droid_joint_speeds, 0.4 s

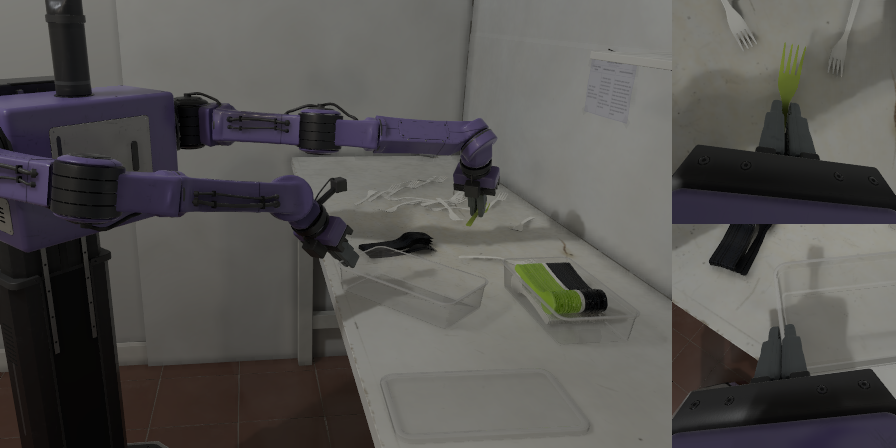R joints 90 -9 77 70 82 39 -19, 475 287 905, 15 68 -71, 99 -7 14, 5. L joints 91 18 -81 32 -144 82 32, 554 699 923, -9 46 -88, 98 19 0, 8. Torso joints 713. Camera 1124 -630 1362, -57 76 -32, 80 60 2

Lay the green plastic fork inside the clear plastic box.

[0.00, 0.01, 0.00, 0.01, 0.00, 0.00, 0.00, 0.93, 0.03, -0.23, -0.06, 0.37, 0.19, -0.13, -0.27, 0.93, -0.001]
